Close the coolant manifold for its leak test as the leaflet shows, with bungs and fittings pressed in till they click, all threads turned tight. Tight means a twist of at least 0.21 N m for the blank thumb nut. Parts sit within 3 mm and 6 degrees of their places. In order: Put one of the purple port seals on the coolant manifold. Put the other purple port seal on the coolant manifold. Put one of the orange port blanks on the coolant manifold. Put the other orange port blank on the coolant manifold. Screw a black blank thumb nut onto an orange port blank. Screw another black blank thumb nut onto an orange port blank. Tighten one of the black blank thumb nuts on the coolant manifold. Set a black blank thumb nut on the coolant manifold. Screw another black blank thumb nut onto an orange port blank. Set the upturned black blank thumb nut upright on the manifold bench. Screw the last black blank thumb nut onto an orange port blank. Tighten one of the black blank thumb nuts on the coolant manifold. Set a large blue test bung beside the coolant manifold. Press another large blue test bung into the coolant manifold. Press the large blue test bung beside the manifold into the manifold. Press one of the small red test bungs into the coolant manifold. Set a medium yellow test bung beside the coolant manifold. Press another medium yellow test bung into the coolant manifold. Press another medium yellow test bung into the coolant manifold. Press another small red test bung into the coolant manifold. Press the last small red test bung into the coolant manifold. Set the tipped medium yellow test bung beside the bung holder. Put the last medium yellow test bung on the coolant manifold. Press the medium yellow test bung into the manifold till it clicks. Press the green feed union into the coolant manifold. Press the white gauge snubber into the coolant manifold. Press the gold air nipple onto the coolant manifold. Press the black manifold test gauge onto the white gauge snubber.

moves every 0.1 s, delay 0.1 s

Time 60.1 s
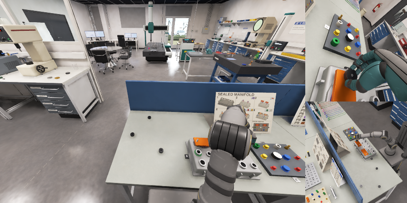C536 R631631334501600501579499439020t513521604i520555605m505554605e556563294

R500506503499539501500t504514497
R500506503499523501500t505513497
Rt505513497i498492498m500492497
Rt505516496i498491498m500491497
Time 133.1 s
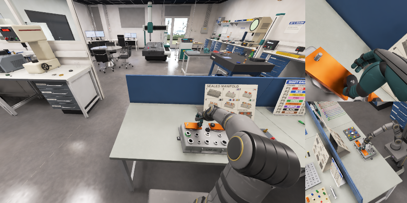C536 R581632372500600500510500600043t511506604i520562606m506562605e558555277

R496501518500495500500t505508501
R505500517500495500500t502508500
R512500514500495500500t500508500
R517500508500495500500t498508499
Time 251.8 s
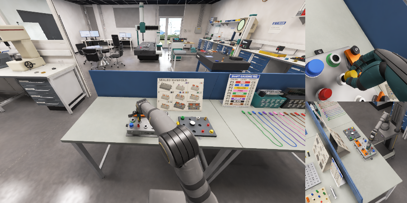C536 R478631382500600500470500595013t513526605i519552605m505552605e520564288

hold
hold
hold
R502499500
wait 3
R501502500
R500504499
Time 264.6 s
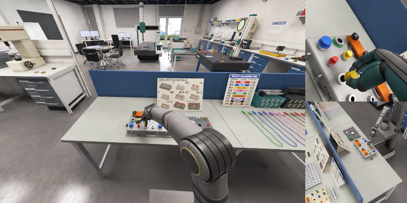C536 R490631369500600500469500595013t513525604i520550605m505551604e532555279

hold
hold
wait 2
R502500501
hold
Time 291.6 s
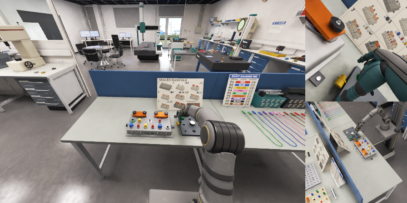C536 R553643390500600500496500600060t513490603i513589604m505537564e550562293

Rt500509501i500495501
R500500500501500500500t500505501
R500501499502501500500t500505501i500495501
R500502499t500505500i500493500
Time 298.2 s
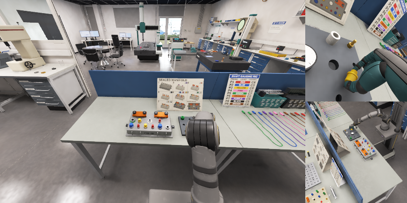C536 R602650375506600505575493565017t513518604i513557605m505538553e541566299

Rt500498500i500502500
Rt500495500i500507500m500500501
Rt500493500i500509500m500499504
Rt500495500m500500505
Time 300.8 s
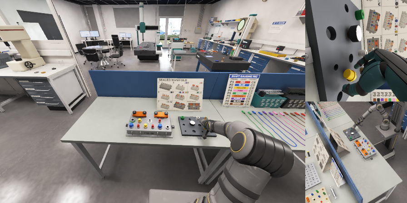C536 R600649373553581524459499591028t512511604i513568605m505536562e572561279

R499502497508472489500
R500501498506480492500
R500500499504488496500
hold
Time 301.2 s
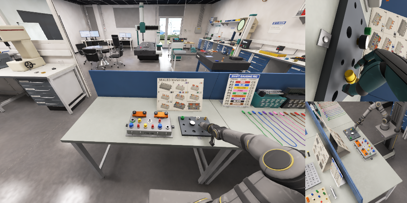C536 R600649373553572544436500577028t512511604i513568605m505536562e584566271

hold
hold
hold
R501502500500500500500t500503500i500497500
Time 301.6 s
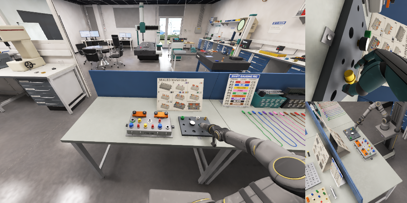C536 R600649373552571548432500573028t512511604i513568605m505536562e588569269

R501503500t500505500i500495500
R501504501t500505500i500495500
R500504501t500505500i500495500
R500504500t500504500i500495500
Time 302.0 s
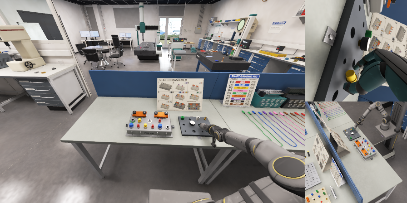C536 R600650373552571548432500573021t513515604i513563605m505536562e588569269

Rt500504500i500495500
R500501500t500504500i500495500
Rt500504500i500495500
Rt500504500i500495500
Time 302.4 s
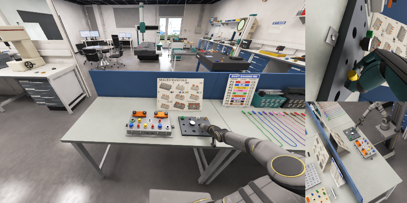C536 R600651373552571548432500573014t513520604i513557605m505536562e587569270

Rt500504500i500495500
Rt500504500i500494500
Rt500502500i500498500
Rt500504499i501495498
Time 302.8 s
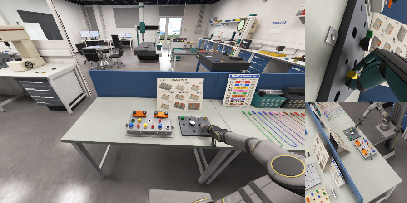C536 R600651373552571548432500573009t513523605i513553606m505536562e588569270

Rt501510497i502490496m500500498
Rt501514496i502486495m500500497
Ri502488496
Rt501514496i502487496m500500497
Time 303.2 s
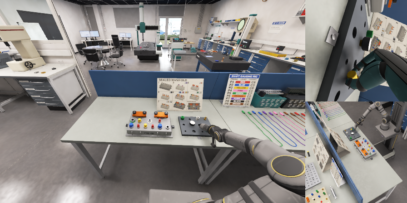C536 R600651373552571548432500573007t513524604i513551605m505537560e588569270

hold
R500497500m500500497
R500494500
R500489501498500502500
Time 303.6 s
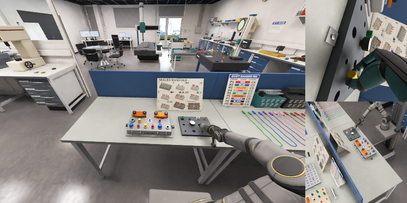C536 R600650373552571548432500573007t513524604i513551605m505537557e588569270

R500482502496501505500m500500498
R500471502491504510500
R497458502485507517500e519519484
R485452501480508524500m500501498
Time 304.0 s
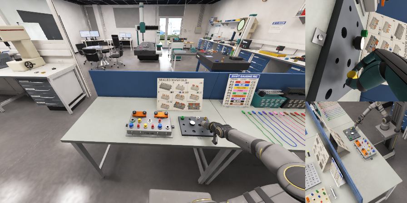C536 R599645373548576543433500575007t513524604i513551605m506537555e591572266

R468454499477509530500
R450462498476509533500
R436470497475510535500
R429476496476510536500
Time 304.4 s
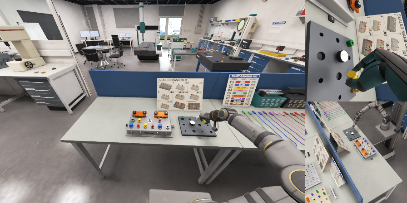C536 R589631372524595518442499581007t513524604i513551605m506538553e594575266

R427480496476511537500
R427482495478510537500
R427483495479510538500
R428487495480510539500e505513515
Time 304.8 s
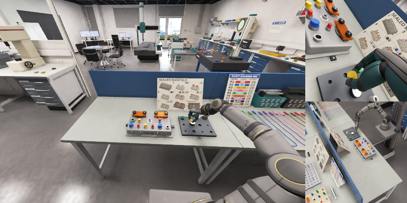C536 R564625370484598492452499588007t513524604i513551605m506538553e591574273

R430493495481511539500e509518513
R436505496483510539500
R444521498485510537500
R456530500488509532500
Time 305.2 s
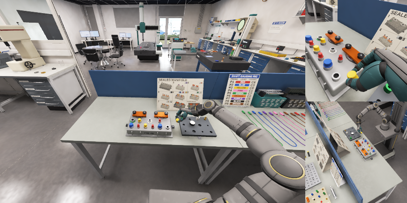C536 R541622368444580477462500593007t513524604i513551605m506538553e593579278

R468531501491507525500
R480524501494505517500
hold
R496506500
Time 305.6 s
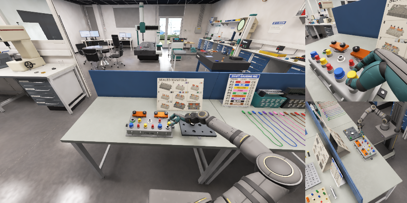C536 R530631368423559475469500595007t513524604i513551605m506538553e598590281

hold
hold
hold
R500502500500500499500
R500505500499500499500
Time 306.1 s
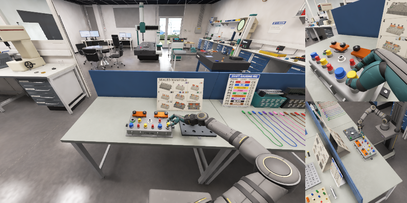C536 R529631368422557475470500595007t513524604i513551605m506538553e599592282

R499506501
R499506501499500499500
R499506501
R500506501
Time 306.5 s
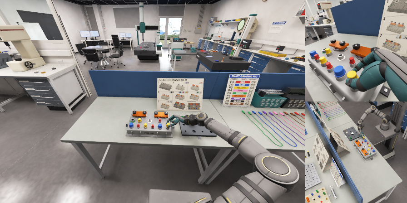C536 R529633368423558475470501595007t513524604i513551605m506538553e598592282

R500506501
R500505500
R500505500
hold
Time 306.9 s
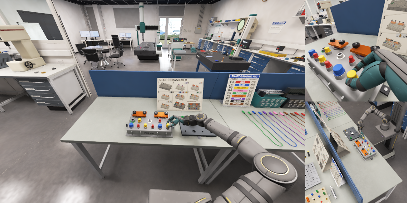C536 R529635368423558475470501595007t514524604i513551605m506538553e598592283

R501504500
hold
hold
R500502500
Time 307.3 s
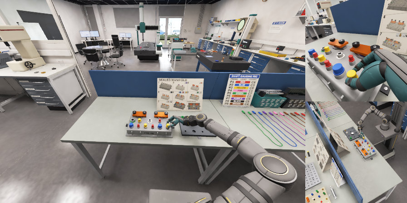C536 R529635368423558475470501595007t514525604i513551605m506538553e599593283

hold
hold
R500501500t500507498i501493498
R500500500t500501500i500499500
Rt500499500i500501500
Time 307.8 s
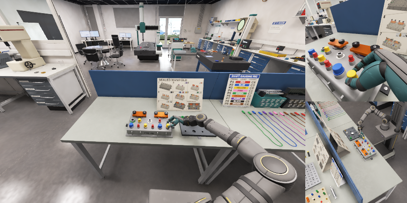C536 R529635368423558475470501595009t514524604i513553606m506538553e599593283

R500500500500500499500t500498500i500501500
R499498500501501496500t500498500i500502500
R499495499501503490500t500497500i500502500
R498491498503506481500t500492500i500510499m500499503
R497487498504510472500t499487500i500514499m500499506
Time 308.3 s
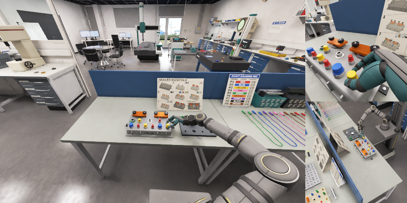C536 R529635368426563477472502596013t514521604i513555606m506538553e598590282

R496485498506512463500t499488500i500514500m500499506
R495485498506514457500m500500505
R494487497506515454500m500500504
R494488498506515455500
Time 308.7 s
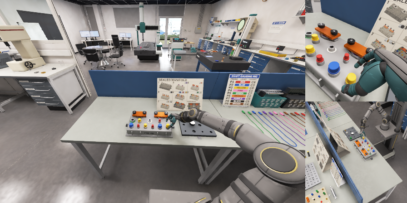C536 R529632368454588489486505599032t513509605i513570606m506536560e583568278

R494488498507513460500
R496488499506511468500
R498489500505507479500
hold
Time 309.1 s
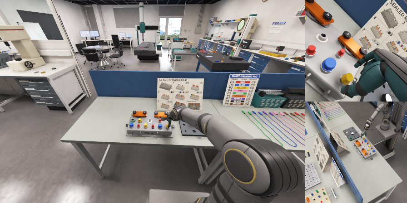C536 R528629367496600499503501600033t513508605i513571606m506536562e550552271

hold
hold
hold
hold
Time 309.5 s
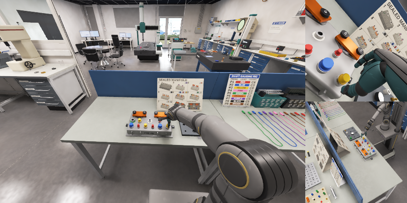C536 R529628367500600500504500600033t513508605i513571606m506536562e548551271

Ri500501500m500500501
Rt499496500i501506500m499501510
Rt499489500i504512500m498512529
Rt500485499i505515499m499531539
Rt500486498i505510499m501548530
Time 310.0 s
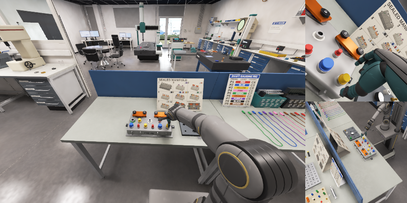C536 R529628367500600500504500600047t512501605i515580606m504541583e548551271

Ri504507499m501537515
Ri502503499m501523502
Rt500498500m501511499
hold
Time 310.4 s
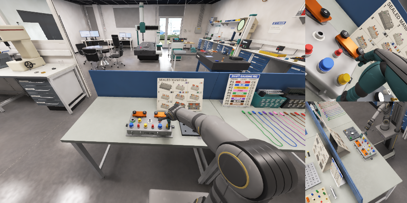C536 R529628367500600500504500600080t513490603i520587605m505585606e548552271

hold
Rm500501500
hold
Rt500505501i500497500m500495500
Ri500497500
Rt500505501i500499499m500495500
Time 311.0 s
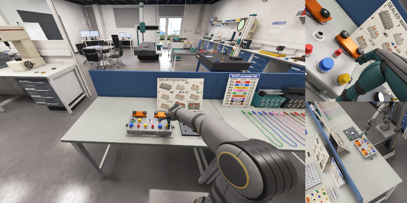C536 R529628367500600500504500600080t513490603i520584606m506589605e548552271

Rt500507500m500495500
Rt500506500i501503498m500495500
Rt500505500i501504498m500495500
Rt500506500i501508498m500495500
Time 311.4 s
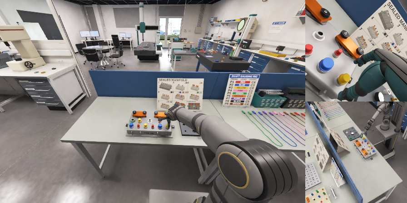C536 R529628367500600500504500600069t513499604i519580607m506582605e548552271

Rt500506500m500495500
Rt500506500m500495500
Rt500505500m500495500
Rt500505500m500495500
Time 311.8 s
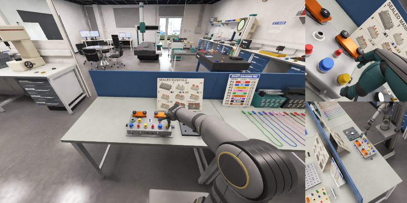C536 R529628367500600500504500600063t513505604i520587605m505575605e548552271

Rt500505500m500495500
Rt500504500m500495500
Rt500504500m500495500
Rt500503500m500495500
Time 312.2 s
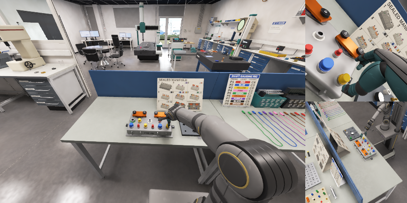C536 R529628367500600500504500600055t513511604i520587605m505569605e548552271

Rt500503500m500495500
Rt500503500m500495500
Rm500495500
Rt500503500m500495500
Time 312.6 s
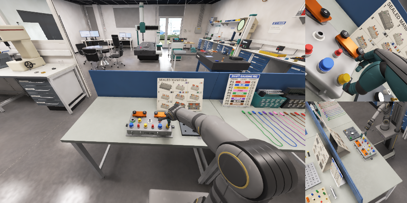C536 R529628367500600500504500600048t513514604i520587605m505563605e548552271

Rm500495500
Rt500503500m500495500
Rm500495500
Rt500503500m500495500
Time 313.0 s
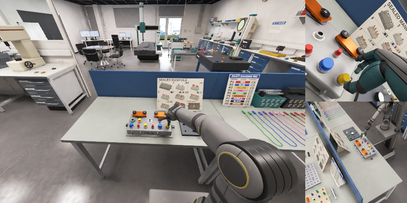C536 R529628367500600500504500600042t513517604i520587605m505557605e548552271

Rm500495500
Rt500503500m500495500
Rm500495500
Rt500503500m500495500
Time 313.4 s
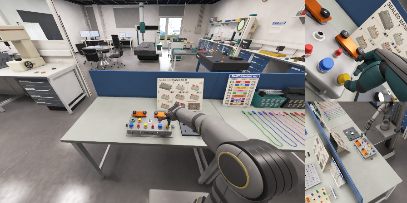C536 R529628367500600500504500600036t513520604i520587605m505550605e548552271

Rt500503500m500495500
Rt500503500m500495500
Rt500503500m500495500
Rt500503500m500497500
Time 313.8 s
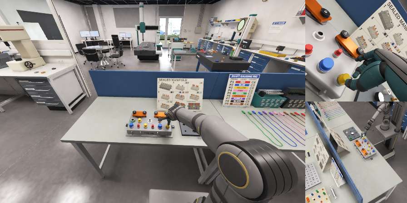C536 R529628367500600500504500600029t513523604i520587605m505544605e548552271

hold
Rt499503500
Rt499503500
Rt500503500
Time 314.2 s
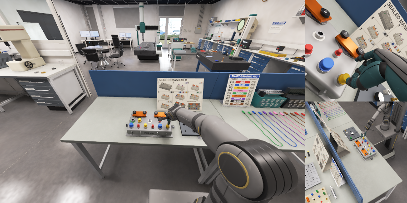C536 R529628367500600500504500600025t513527604i520587605m505542605e548552271

Rt500504500
hold
Rt500504500
Rt500504500
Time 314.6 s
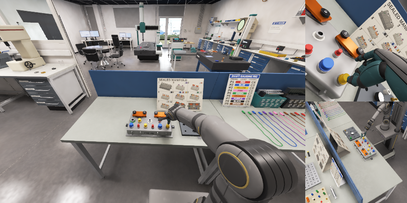C536 R529628367500600500504500600021t513530605i520587605m505542605e548552271

Rt500504500
Rt500504500
Rt500501499i499499500m500499499
Rt500505498i499496501m500497498
Rt500502500i500498500m500499500
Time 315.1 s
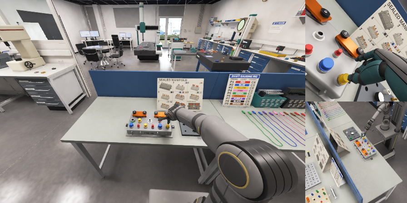C536 R529628367500600500504500600017t513534604i520586605m505542605e548552271

Rt500502500i500495500
hold
Ri500496500
Ri500496500m500499499
Ri500495500
Ri500496500
R501501500i500496500
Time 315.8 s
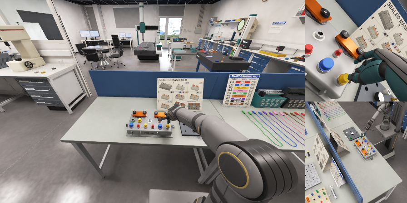C536 R529628367500600500504500600012t513535605i520577605m506542606e548552271

Ri500496500
R500502500t499499500i500496500
R500502501i500496500
R500502501i500495500
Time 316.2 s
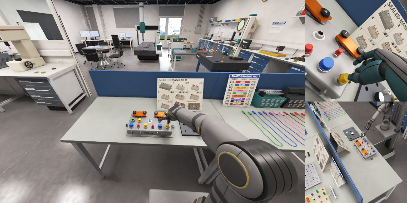C536 R528628367500600500504500600010t513535605i520572605m506542606e548552271

R501503501i500495500
R501503500i500495500
R501504500i500495500
R501504500i500495500
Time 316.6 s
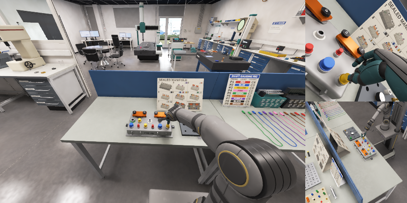C536 R528629368500600500504500600007t513534605i520566605m506542605e549552271

R501504500i500495500
R501504500i500495500
R500505500i500495500
R500505501i500495500
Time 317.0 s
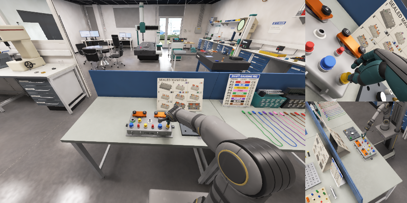C536 R529631367500600500504500600004t513534605i520559605m506542605e549552272

R500506501i500495500
R501507501i500495500
R501508501i500494500
R501509501i500494500
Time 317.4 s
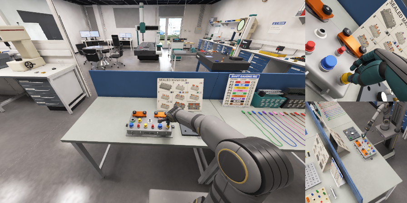C536 R528631368500600500504500600003t512532605i520554606m505541605e549552273

R501509501i500494500
R501510501i500494500
R501511501i500494500
Rt501506498i500498499
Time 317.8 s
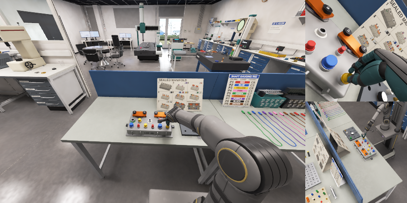C536 R528632368500600500504500600000t512531605i520547606m505540604e549552274

R502512501t502511497i499497498m500499500
hold
R502510500t502514496m500500501
R502511501t503515496i499497499m500500501
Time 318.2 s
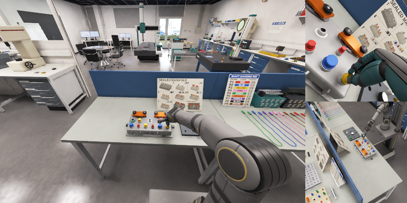C536 R528632368500600501504499600000t511530605i519545605m505538602e549552274

R502513501t503516495m500499501
R502515501t503517494i499496498m500499500
R502518500
R501521500t503519493i499495498m500499500
R500524499
